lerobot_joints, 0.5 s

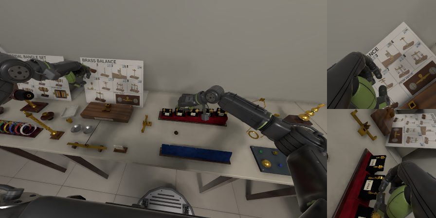R joints 67 35 -72 91 78 -50 -39, 555 -57 74, 35 1 -94, 13 99 6, 0, tips 18 35 107, 19 53 108, 6 44 66, -10 42 59, -21 41 53. L joints 19 80 2 109 78 -55 11, 502 412 270, 37 -7 -93, -91 17 -37, 6, tips 18 -32 106, 18 -63 108, 6 -43 74, -10 -40 66, -22 -40 59. Torso joints 445. Base. Camera 102 11 554, 68 7 -73, 11 -99 0
{"right_j1.pos": 66.5, "right_j2.pos": 35.0, "right_j3.pos": -71.8, "right_j4.pos": 90.9, "right_j5.pos": 77.6, "right_j6.pos": -49.9, "right_j7.pos": -38.9, "right_grip.pos": 0, "right_thumb_x.pos": 17.6, "right_thumb_y.pos": 35.2, "right_thumb_z.pos": 106.5, "right_index_x.pos": 19.4, "right_index_y.pos": 52.5, "right_index_z.pos": 108.1, "right_middle_x.pos": 6.4, "right_middle_y.pos": 44.5, "right_middle_z.pos": 66.1, "right_ring_x.pos": -10.4, "right_ring_y.pos": 41.6, "right_ring_z.pos": 58.9, "right_little_x.pos": -21.5, "right_little_y.pos": 40.7, "right_little_z.pos": 53.5, "left_j1.pos": 18.7, "left_j2.pos": 80.3, "left_j3.pos": 2.1, "left_j4.pos": 109.3, "left_j5.pos": 77.7, "left_j6.pos": -54.6, "left_j7.pos": 11.2, "left_grip.pos": 6, "left_thumb_x.pos": 17.5, "left_thumb_y.pos": -31.8, "left_thumb_z.pos": 106.2, "left_index_x.pos": 17.7, "left_index_y.pos": -62.5, "left_index_z.pos": 108.1, "left_middle_x.pos": 6.4, "left_middle_y.pos": -43.1, "left_middle_z.pos": 73.8, "left_ring_x.pos": -9.6, "left_ring_y.pos": -40.2, "left_ring_z.pos": 66.0, "left_little_x.pos": -21.7, "left_little_y.pos": -39.5, "left_little_z.pos": 59.3, "t1.pos": 445.3, "forward.pos": 0.0, "left.pos": 0.0, "turn_left.pos": 0.0}

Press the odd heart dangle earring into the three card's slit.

{"right_j1.pos": 66.1, "right_j2.pos": 35.0, "right_j3.pos": -72.0, "right_j4.pos": 91.1, "right_j5.pos": 77.1, "right_j6.pos": -49.5, "right_j7.pos": -38.7, "right_grip.pos": 0, "right_thumb_x.pos": 17.6, "right_thumb_y.pos": 38.3, "right_thumb_z.pos": 105.1, "right_index_x.pos": 19.9, "right_index_y.pos": 49.1, "right_index_z.pos": 106.2, "right_middle_x.pos": 6.3, "right_middle_y.pos": 44.5, "right_middle_z.pos": 66.0, "right_ring_x.pos": -10.6, "right_ring_y.pos": 41.9, "right_ring_z.pos": 58.5, "right_little_x.pos": -21.0, "right_little_y.pos": 40.6, "right_little_z.pos": 53.4, "left_j1.pos": 18.8, "left_j2.pos": 80.3, "left_j3.pos": 2.1, "left_j4.pos": 109.3, "left_j5.pos": 77.7, "left_j6.pos": -54.6, "left_j7.pos": 11.2, "left_grip.pos": 6, "left_thumb_x.pos": 17.5, "left_thumb_y.pos": -31.9, "left_thumb_z.pos": 106.2, "left_index_x.pos": 17.7, "left_index_y.pos": -62.3, "left_index_z.pos": 108.0, "left_middle_x.pos": 6.3, "left_middle_y.pos": -43.5, "left_middle_z.pos": 73.4, "left_ring_x.pos": -9.6, "left_ring_y.pos": -40.4, "left_ring_z.pos": 65.3, "left_little_x.pos": -20.7, "left_little_y.pos": -39.4, "left_little_z.pos": 58.5, "t1.pos": 445.3, "forward.pos": -0.1, "left.pos": 0.0, "turn_left.pos": 0.0}
